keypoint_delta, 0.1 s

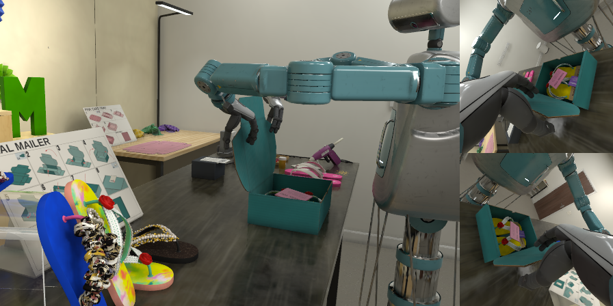R 156 186 1474, -22 96 -16, 22 -11 -97, 71, tips 15 4 124, 21 90 125, 4 90 125. L 34 187 1150, -6 96 26, -80 11 -58, 70, tips 15 -4 125, 21 -89 126, 5 -90 125. Base. Camera 1337, 1 19 98, 100 -4 0

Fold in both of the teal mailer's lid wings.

R500499480503498519480502506t500500500i500500500m500500500 L514499515489498485480501510t500500500i500500500m500500500
